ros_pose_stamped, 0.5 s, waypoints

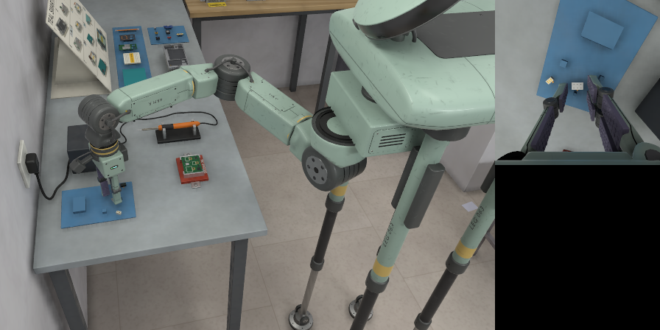R 726 -172 36, 0 0 -100, 36 -93 0, 30. Base. Camera 661 719 921, -23 -70 -67, -97 25 6
pose: {position: {x: 0.7262, y: -0.1718, z: 0.0362}, orientation: {x: -0.983, y: -0.183, z: -0.002, w: 0.001}}
gripper: {position: 0.0303}
base: {forward: 0.0000, left: 0.0000, turn_left: 0.000}

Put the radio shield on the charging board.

pose: {position: {x: 0.7262, y: -0.1716, z: 0.0242}, orientation: {x: -0.983, y: -0.182, z: -0.002, w: 0.001}}
